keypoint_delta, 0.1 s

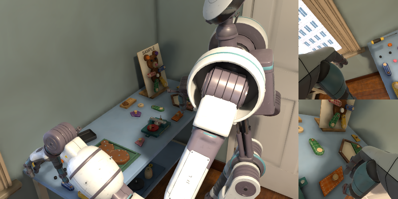R 165 976 1573, -1 100 0, 13 0 99, 27, tips 21 34 153, 34 81 155, 9 81 154. L -421 804 846, 0 100 0, 94 0 -34, 119, tips 21 13 152, 30 -130 154, 6 -130 154. Base. Camera 1045, -2 50 87, 100 4 0

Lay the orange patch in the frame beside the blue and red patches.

R475523510499500494500500503t500500500i500500500m500500500 L499501501 B500500500
